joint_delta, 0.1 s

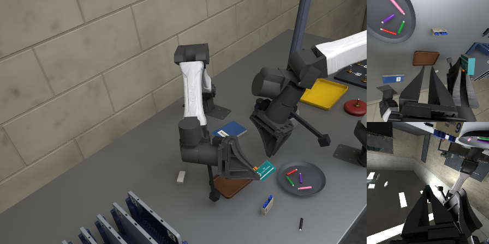R joints 31 33 111 -62 14 -16, 393 91 139, -30 95 3, -88 -26 -40, 9. L joints 47 -9 110 52 89 -55, 301 91 144, 28 -34 -90, 93 -14 34, 16. Camera 909 357 792, -57 -54 -62, -59 79 -14

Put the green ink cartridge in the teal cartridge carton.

R500500500500500500498 L532546529557511409500
